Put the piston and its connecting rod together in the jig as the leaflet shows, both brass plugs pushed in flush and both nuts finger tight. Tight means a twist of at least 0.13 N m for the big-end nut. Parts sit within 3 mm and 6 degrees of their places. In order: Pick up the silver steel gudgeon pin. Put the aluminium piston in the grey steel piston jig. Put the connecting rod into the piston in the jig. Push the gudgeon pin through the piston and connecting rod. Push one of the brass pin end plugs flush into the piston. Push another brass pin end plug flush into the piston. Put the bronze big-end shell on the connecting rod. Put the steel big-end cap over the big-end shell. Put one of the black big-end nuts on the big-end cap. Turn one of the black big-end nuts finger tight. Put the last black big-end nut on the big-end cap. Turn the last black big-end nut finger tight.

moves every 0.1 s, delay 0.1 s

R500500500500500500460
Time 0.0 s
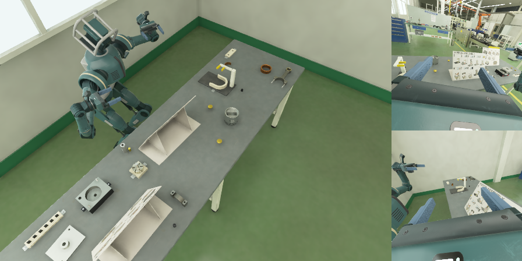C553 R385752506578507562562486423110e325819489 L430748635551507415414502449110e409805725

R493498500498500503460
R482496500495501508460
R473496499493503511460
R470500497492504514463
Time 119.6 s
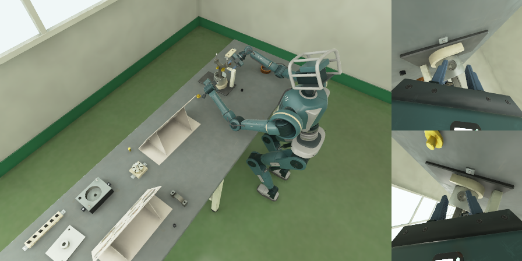C553 R558832644427559466567555451036e660821626 L530832606516559579436445554036e563824505

R504503505516493499500 L495499497494504516500
R504504505516493498500 L495500496494504517500
R503503505517493498500 L494501496494504517500
R503503505517493498500 L494501496494504516500
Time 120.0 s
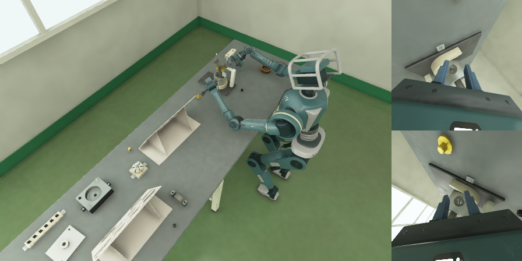C553 R560833646432568474573563473036e661819627 L528832604505568574455436562036e562822504

R504504505517493498500 L495500496494504516500
R504504506517494499500 L495500495494504517500
R504503506517493499500 L494501495493504517500
R504503506517493498500 L494501495493505516500
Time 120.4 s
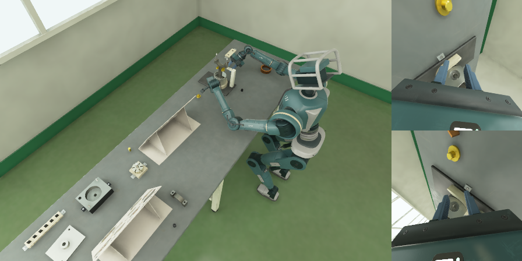C553 R561835648436575485576565496036e662817629 L525832602492573568475433570036e560821502

R503503505517493498500 L494501494493505516500
R503503505516493498500e503501500 L494501494493505516500
R503503506516494498500 L495501494493505516500
R503503506517493498500 L495501494493505515500
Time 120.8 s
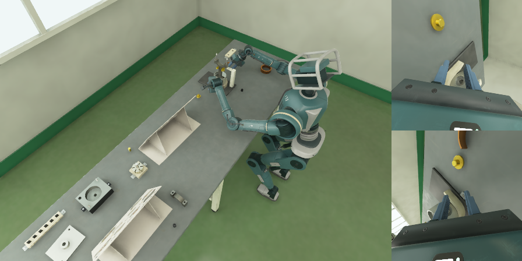C553 R563836650439579498578560520036e663817629 L523832600479576562497436577036e558819500

R503502506517493499500 L494502493493505515500
R503501506517493499500 L494502493492505515500
R504503506517494498500 L495503493492506515500
R503502506517493498500 L495502493492506515500
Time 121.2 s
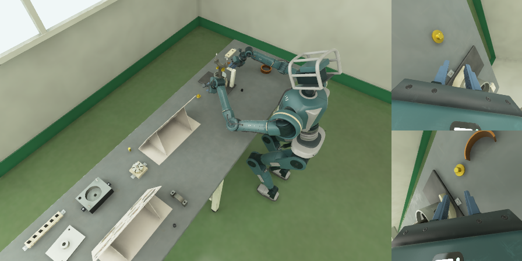C553 R564837653441580512576550542036e666816631 L520833597466576556517446583036e557818498

R503502505516493498500 L495503492492506515500
R503501506516493499500 L495503492492506515500
R503501506517493499500 L494504491491506515500
R503502506517493498500 L495504491491506514500
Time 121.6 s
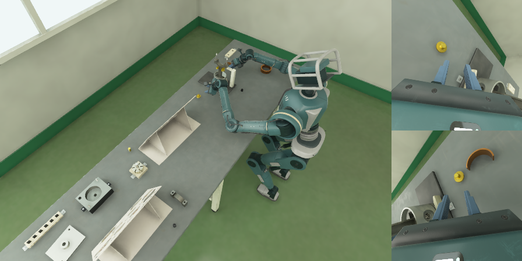C553 R566838655441577525572535560036e669816632 L518834594454573551535462586036e555818495

R503501506517494498500 L495504490491506514500
R502501505517494498500 L495505490491507514500
R502501505517493499500 L495505490490507514500
R503501506516493499500 L496506489490507513500
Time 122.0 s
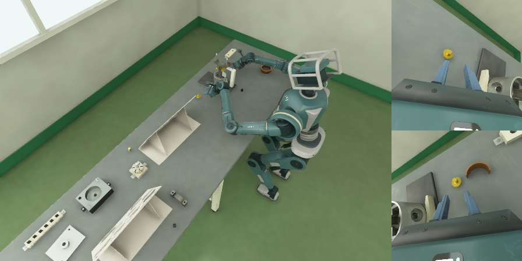C553 R566838657441572537567518572036e671816632 L516836590445569547548479585036e554818492

R503501505515493498500 L496505489490506512500
R502501504514495498500 L496505490492505511500
R501500502509497499500 L498503494495503507500
R500500501503499500500 L500502498
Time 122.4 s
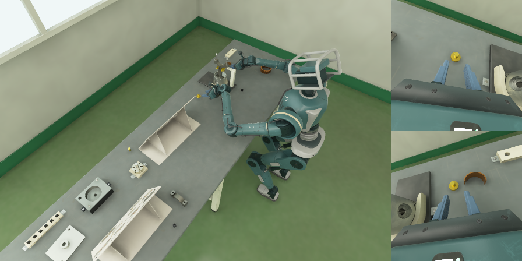C553 R568838659439564546560500580036e675817633 L514838585437564544557500582036e553818487

hold
R500500500
R498501501500500500494 L498500501500500500494
R489504505 L491504506
R478508509 L483509512
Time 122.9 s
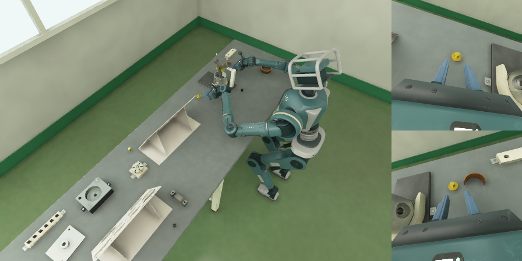C553 R567839660439564546560500580030e673817632 L514838586437564544557500582031e553817488

R472512511 L478513515e501493515
R471513512 L478513515e500489515
R477513511 L482513511e502494513
R485514508 L488513508
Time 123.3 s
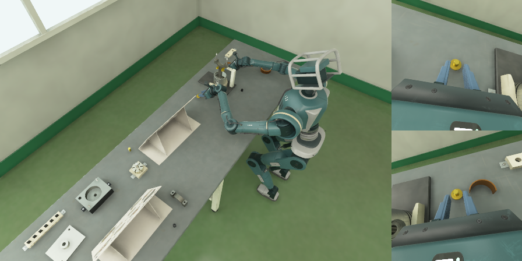C553 R555843665439564546560499580030e662817629 L505843592437564543557500582030e554814495

R493509505 L493509504
L498503502
hold
hold
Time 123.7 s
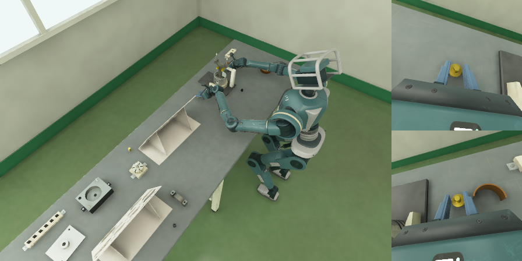C553 R553846667439564546560499580030e660817628 L503846594437564544557500582030e555815496

R501503500 L500502499
R501505500 L501505499
R500504500
R500502500
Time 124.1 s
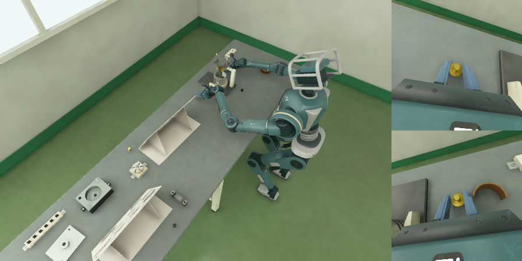C553 R553848667439564546560499580030e660818628 L503848594437564544557500582030e555815496

hold
R500500500499500500478 L500500500500500499478
R500500500
R500500500500500500500
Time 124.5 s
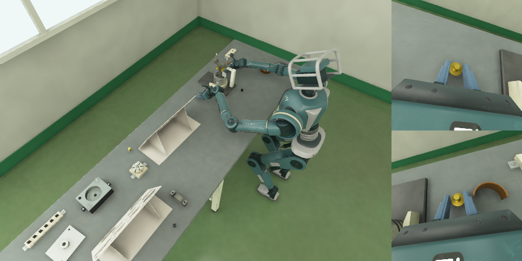C553 R553848667439564546560500580022e660818628 L503848594437565544557500582022e555815496

L500500500
hold
hold
R500499500 L500498500
R500490500 L500490500
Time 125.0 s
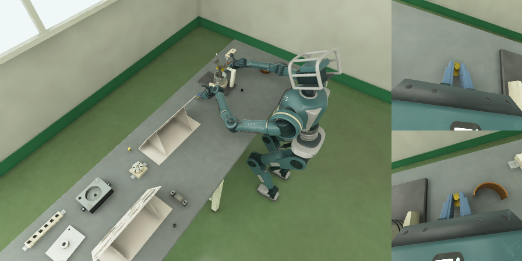C553 R553848667439564546560500580014e660818628 L503848594437565544557500582014e555815496

R500480500 L500480500
R500474500 L500475499
R500478499 L500477500
R500487500 L500487500
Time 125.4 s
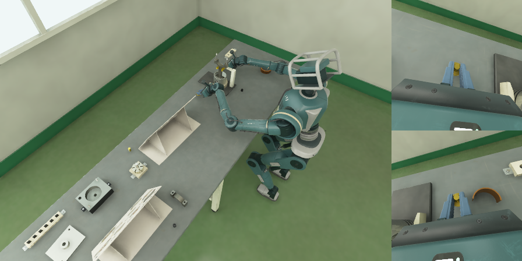C553 R553840667439564546560500580014e660815629 L503840593437565543557500582014e554813496

L500495501
R500499500
hold
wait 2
R508490500497502499500 L499491490501498496500
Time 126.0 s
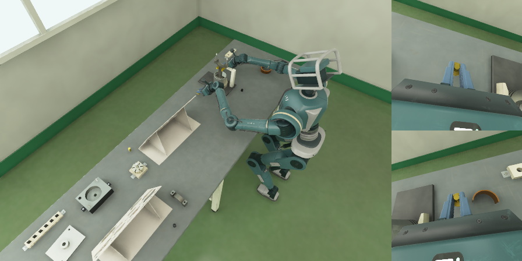C553 R553838667439564546560500580014e660814629 L503838594437565543557500582014e553811496

R518479499493504497500 L497481480501495491500
R529467498489506496500 L496470470502493487500
R535464496486508495500 L498465466502492485500
R538465496484509495500 L500461463501492484500
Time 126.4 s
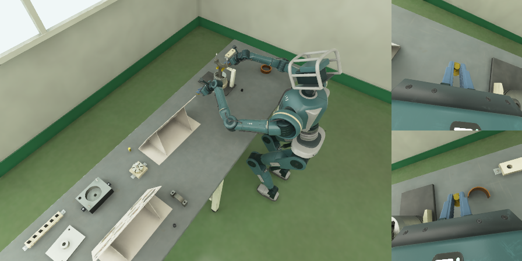C553 R560830666443570543564505576014e663811632 L502831586442571541551493585014e551808492

R539468496484509494500 L503459463501492484500
R540472497484510494500 L505459463501492484500
R540476496484510494500 L507458464501491484500
R539481496484510494500 L508458464501491484500
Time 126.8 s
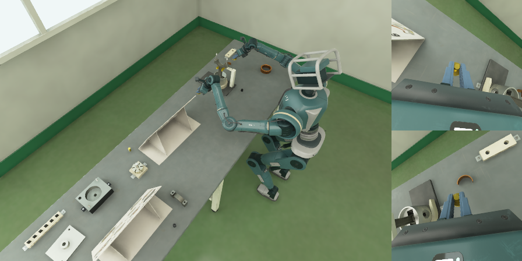C553 R578815664455584531576517562014e670802636 L502812569457583535536480591014e547797484

R539485496484511495500 L510458464501492485500
R538488495484511495500 L511459464502492484500
R538491495484511495500e518491505 L513459464502492484500e499471486
R538494496484511495500e523487506 L515460464501491483500e500465479
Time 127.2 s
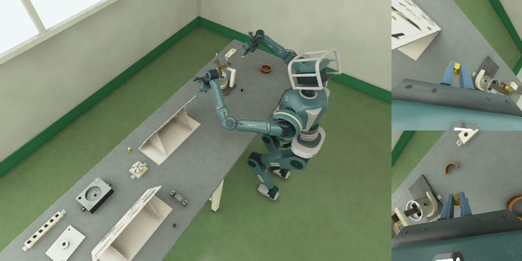C553 R594809662465592517586525545014e676799638 L506795554473591532519472594014e545787479

R539496496484511495500e528485506 L517461464501491483500e501463478
R538497495484511495500e530485505 L518465466502491483500e503467476
R537499495485511496500e531486503 L518470468502491483500e505472476
R537501495485512496500e532490502 L519476470502491483500e505476477
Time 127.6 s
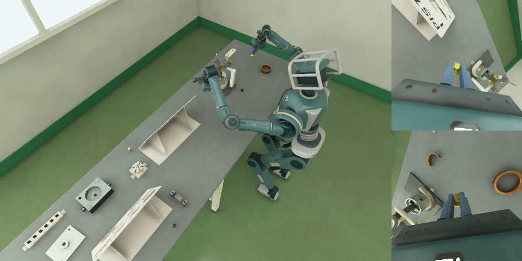C553 R610808660472596501593527524014e689793640 L513779539491595531498469595014e546773469

R537501496485512497500e529496500 L519481473501491483500e505483481
R536502496485512497500e528500498 L519488476501491482500e505489480
R535503496485511497500 L520494478502492482500e505493476
R536505495485512497500 L520503481502492483500e505499473
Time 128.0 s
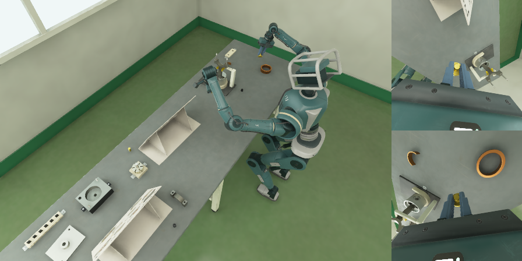C553 R626809657474595484597526501014e701792639 L520773527511594532478471593014e548768459

R536506495485512497500 L519510484502491483500e505503472
R535509496485512498500 L518520489501491483500e505510472
R535511496485512498500 L517529492501492483500e505517472
R535515496486512498500 L516540496501492484500e504524474
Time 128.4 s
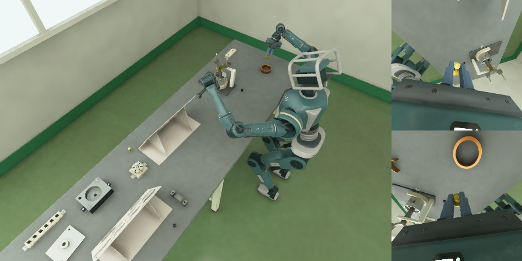C553 R641812655473591468595521478015e716792635 L528779521529589537459477588014e550772447

R534517496486512499500 L514547500502492485500
R535521497485513500500 L512551503501492486500
R535525497485513500500 L510552505501493487500
R535530497486512500500 L508552507501494489500
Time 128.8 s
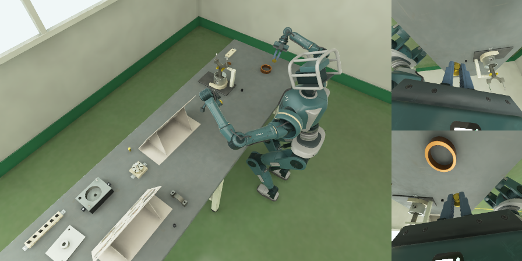C553 R656820653466583455589514457015e731787628 L534799521542580542445486582014e551783439

R534533497487512500500 L506553508501495490500
R534537498487513501500 L505554509501495491500
R531539498487512502500 L505553510501495492500
R525536498490509501500 L503552511501496493500
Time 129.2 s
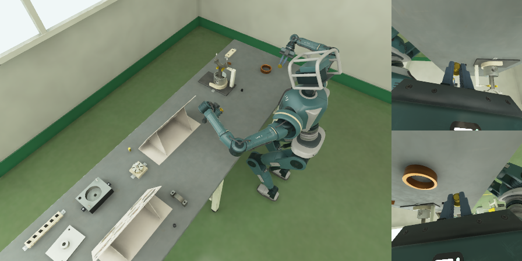C553 R670835652455572447579505439015e739781622 L537822524551573547437494578014e552791436

R517531499493506501500 L502551511500496493500
R509524499 L501544508500497495500
R503519500499501500500 L501535506500498497500
R501513500 L501525503
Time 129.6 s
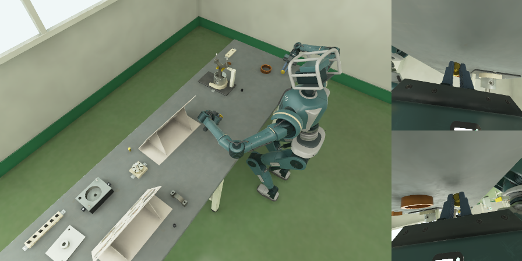C553 R676847651450567445575500433015e739781622 L539842528555568549433499575014e552798439

R500509500 L500519501
L499512500
L500509500500499500500
hold
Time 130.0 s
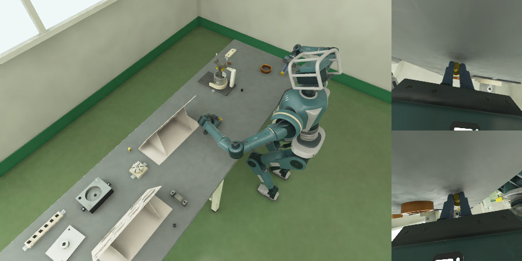C553 R676849651450566445574501433015e739782623 L539849529555567550433500574014e552800440

hold
L500500500
hold
R500503499500500499510 L500500500500500500510
R500503499500500499507 L500500500500500500507
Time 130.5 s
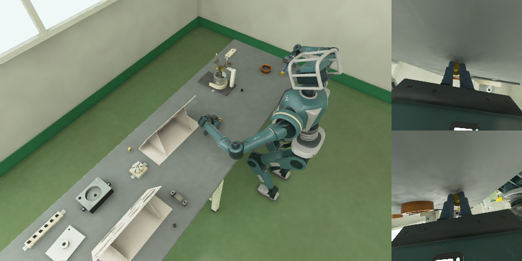C553 R676849651450566445574501433015e738782623 L539850529554567550432500574016e552800440

hold
hold
R500500501
R502497503 L497496497
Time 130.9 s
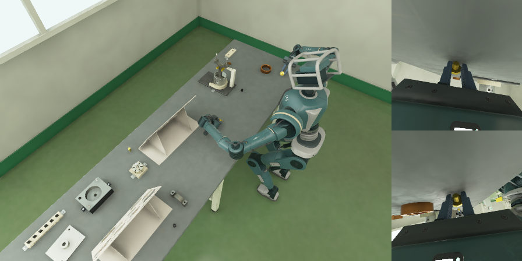C553 R677850651450567445574500433022e738782623 L539850529554567550432500574021e552800440

R505491506 L494491494
R508483509 L492483492
R508478510501500499535 L491478492500500501535
R505480506505500496500 L494480494496500504500
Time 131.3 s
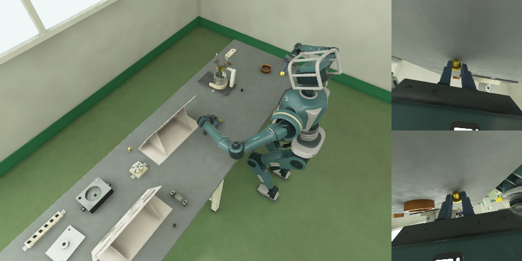C553 R679845654450567445574500433022e739781622 L536845526554567550432500574021e552798438

R501485501509500492500 L499485498492500508500
R497491496512500490500 L504492503489500511500
R495497494514500488500 L507498506487501512500
R494500493514500488500 L508500508487501512500
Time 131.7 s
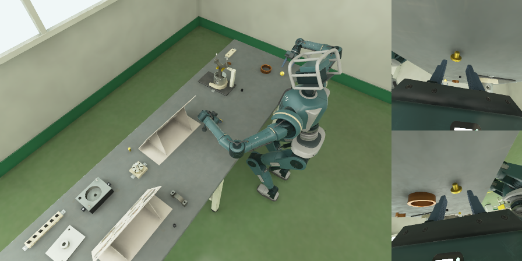C553 R679840654457577453574500433054e742777619 L536839526546577543432500574051e552795438

R494500493514500488500e505494494 L507500507487500513500
R494499493514500488500 L507500506487500513500
R494498494514500488500 L507499507487500513500
R495498494514500488500 L507499506487500513500
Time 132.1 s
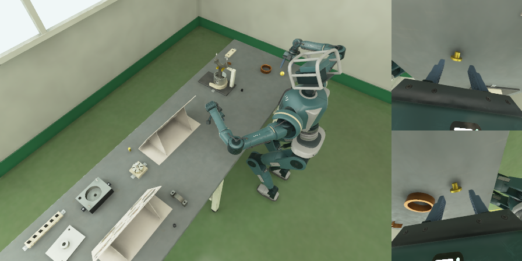C553 R676839651475593473574500433057e744773616 L539839529528593525433500574056e549790444

R495498493514500488500 L507498506487500513500
R494498493514500488500 L507498506487500513500
R494498493514500488500 L507498506487500513500
R494498494514500488500 L506498506487500513500
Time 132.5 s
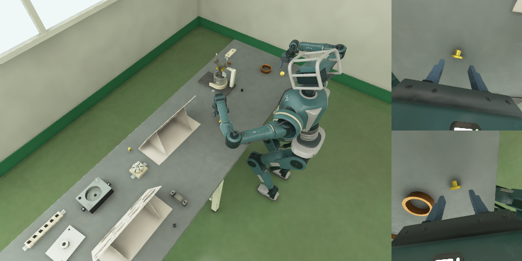C553 R674838648491599490574500433057e743772617 L542838531510599509433500574056e547787451

R495497494513500489500 L506497506487500513500e495488529
R495497494513500489500 L506498506488500512500e497486528
R495497495512500490500e487518513 L506498505490500511500e497491525
R497498497507500494500e491511509 L503498503494500506500e499496516
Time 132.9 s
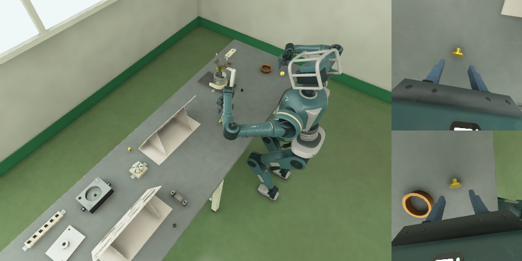C553 R671837645510599512575500433057e738779623 L544837534488599490433500574056e545782465

L501499501498500502500
R500501499
L500500500
R500501500 L499501500
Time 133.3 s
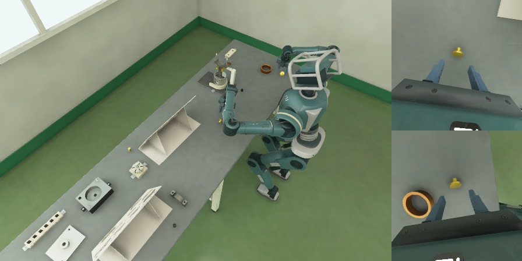C553 R671837645514598516575500433057e737779623 L545837534485598486433500574056e545781466

R501508502501500500500 L498507499498499501500
R502515504501500499500 L497515497497499503500
R502519505501500499500 L497519496497499503500
R502519505501500499500 L497519496497499502500
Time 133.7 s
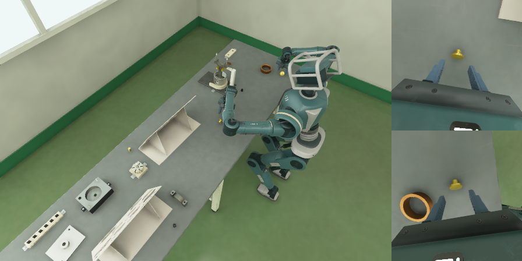C553 R671842646515597517575500433057e737779624 L544842533482597483432500573056e545783467

R503517504 L496517496
R503514504 L496514497
R502508502 L498508497
hold
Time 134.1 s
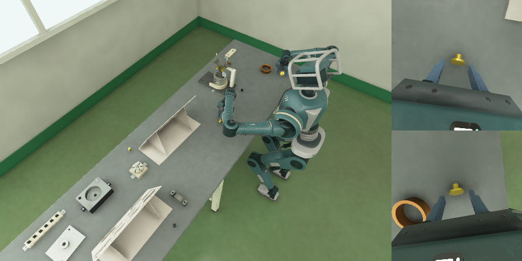C553 R673848648515597517574500433057e736780624 L543847532481596481431501573056e545785467

L500500500500500501500
hold
hold
R500502500 L500502501
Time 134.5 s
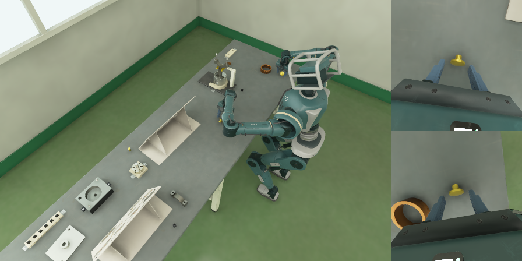C553 R673848648515597517574500433057e736780624 L542848532480596481431500573056e545786467

R500504500501500499500 L500504501500501499500
L501504501
R500501499
hold
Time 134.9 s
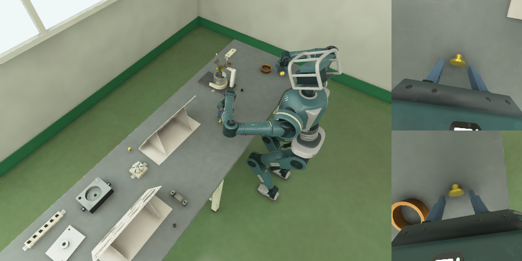C553 R673849648516597518574500433057e736780624 L543849532481596482432501573056e545786467

L500500500
R500500500500500500468 L500500500501500500468
hold
L500500500500500500500
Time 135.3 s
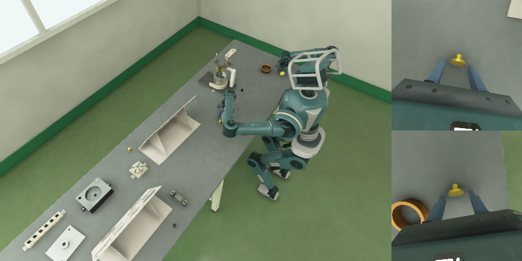C553 R673849647516597518575500433046e736780624 L543849532481597482432500573044e545786467

hold
hold
hold
R500498501 L500498500
R500489500 L500489500
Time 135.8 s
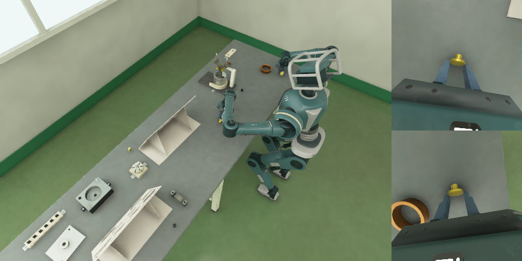C553 R673849647516597518575500433033e736780624 L543849532481597482432500573033e545786467

R500478500 L500478500
R501473500 L500473500
R501475500 L500475500
R500486500 L500485500
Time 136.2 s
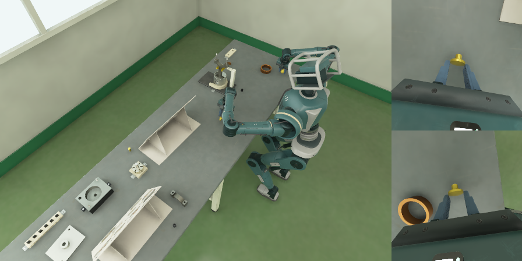C553 R673840648516597518575500433033e737778623 L543840532481597482432500573033e545782466

R500495500
hold
hold
R493501497498494501500 L497496505500507503500
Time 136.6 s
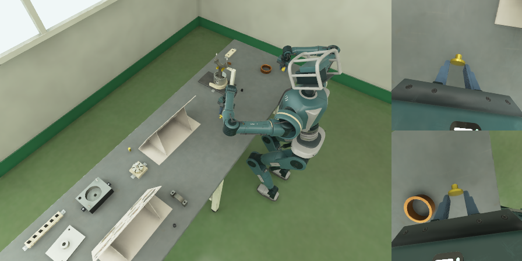C553 R673838648516597518575500433033e737778623 L543838532481596482432500573033e545782466

R485503494497487503500 L495492510499513506500
R481504493496483504500 L495491514499516507500
R481503493496482504500 L494492514499517507500
R480502493496482504500 L494492514499518507500e501491507
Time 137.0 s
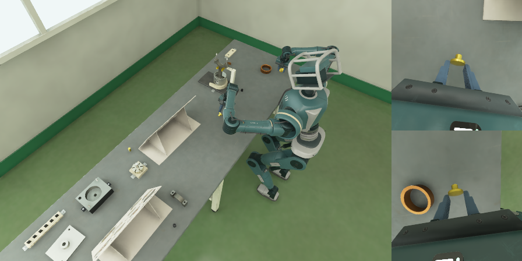C553 R667839645509598516586501448033e736781625 L541835537471594486446496584033e545780470

R480502493497482504500 L494492514499518507500
R480503493497482504500 L495493515500517507500
R480502494498482504500 L495494515500517507500
R480502494498482505500 L494494515499517507500
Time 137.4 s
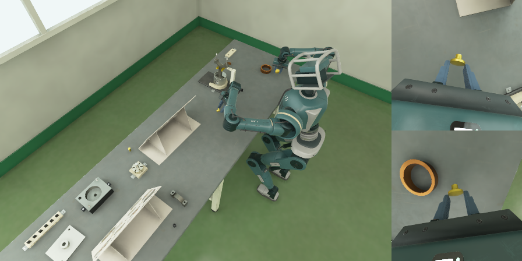C553 R658840643499599512596504473033e733786627 L539832543459591494471493595033e546777472

R480501494498482505500 L494494514499517507500
R480501495499482505500 L495495515499517507500
R480501495499482505500 L495495515500517507500
R480501496500482505500 L495495515500518507500
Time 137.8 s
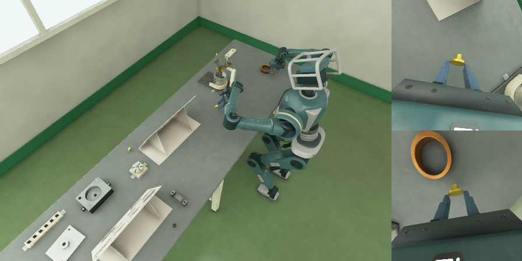C553 R651841641491599509599510496033e730789629 L537830548450587503493493599033e546776473

R480501496500482505500 L495496515499518507500
R480501496500482505500 L495497515499517507500
R479501496500483505500 L496497515499517507500e501495501
R479500496501483505500 L496497515500517507500
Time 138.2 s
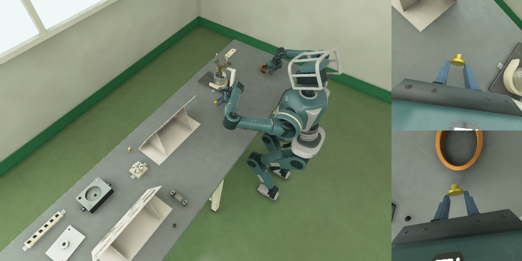C553 R641841639480598504595518526033e725795631 L535828556444581517523495597033e546775473

R480500497502482506500 L496496516500517507500
R480500497502482506500 L496498515499517507500
R479500497502483506500 L496498515499517507500
R479499497503483506500 L497498515500517507500
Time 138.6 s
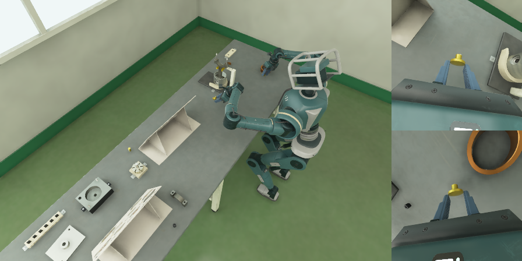C553 R632842638472596500583524550033e721800632 L533827563442576531547500588033e546775472

R479499498503483506500 L497498515500517507500
R479499499503483506500 L497498515499518507500
R479499499503483507500e489508502 L496498516499518507500
R479499499504483507500e489506502 L497498516500517507500
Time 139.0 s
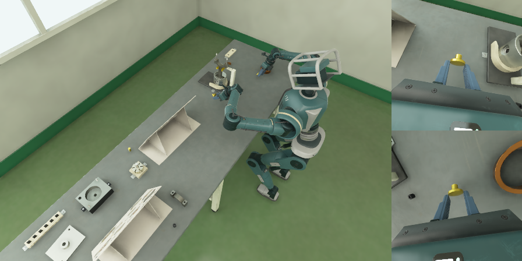C553 R623841637464593496566528570033e716805634 L532827569445570545568506573033e546776471

R479499498504483507500 L497498515500517507500
R479499499505483507500 L498499515499517507500
R479498499505483507500 L498500515499517507500e500500498
R479498500505484507500 L498500515500517507500e500499498
